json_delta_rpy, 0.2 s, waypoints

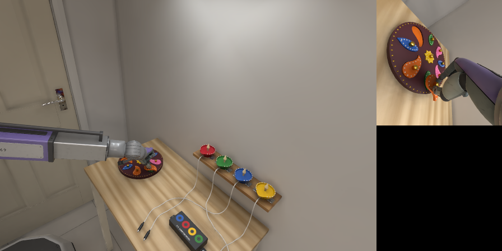R 722 -225 65, 34 -21 -92, 52 86 0, 0, tips 15 38 122, 16 61 122, 7 33 73, -8 29 66, -17 31 58. Base. Camera 293 -934 825, 59 61 -53, 75 -66 8

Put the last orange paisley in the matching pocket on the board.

{"arm": {"position": {"x": -18.8, "y": 53.3, "z": 0.1}, "rotation": {"roll": 0.5, "pitch": 0.0, "yaw": 2.0}, "thumb": {"thumb_x": 1.0, "thumb_y": 9.0, "thumb_z": -3.0}, "index": {"index_x": 1.0, "index_y": -9.0, "index_z": -2.0}, "middle": {"middle_x": 0.0, "middle_y": -0.1, "middle_z": -0.4}, "ring": {"ring_x": 0.0, "ring_y": 1.0, "ring_z": -3.0}, "little": {"little_x": 0.4, "little_y": 0.0, "little_z": 0.4}}}
